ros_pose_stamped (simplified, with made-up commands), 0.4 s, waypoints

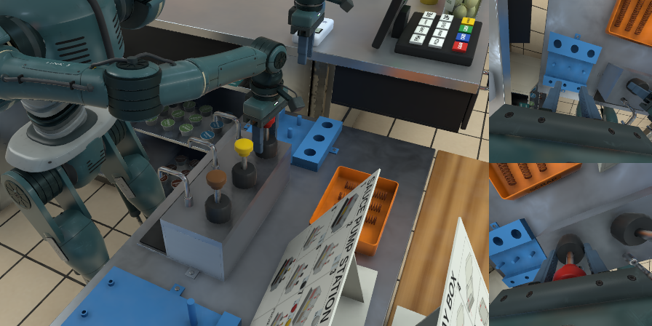R 453 121 956, 0 -1 -100, -13 -99 1, 50. L 452 354 1062, 0 -1 -100, 3 -100 1, 34. Base. Camera 790 -630 1567, -36 69 -63, 89 45 -1
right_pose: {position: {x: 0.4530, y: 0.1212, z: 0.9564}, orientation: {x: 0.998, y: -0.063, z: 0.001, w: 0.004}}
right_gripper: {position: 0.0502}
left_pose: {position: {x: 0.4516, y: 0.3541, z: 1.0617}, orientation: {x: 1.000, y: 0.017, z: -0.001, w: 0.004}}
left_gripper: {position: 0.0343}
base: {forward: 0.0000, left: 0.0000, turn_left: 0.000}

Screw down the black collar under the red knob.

right_pose: {position: {x: 0.4545, y: 0.1192, z: 0.9562}, orientation: {x: 0.871, y: -0.492, z: 0.006, w: 0.004}}
right_gripper: {position: 0.0418}
left_pose: {position: {x: 0.4510, y: 0.3538, z: 1.0617}, orientation: {x: 1.000, y: 0.018, z: 0.002, w: -0.001}}
base: {forward: -0.0005, left: -0.0001, turn_left: 0.000}
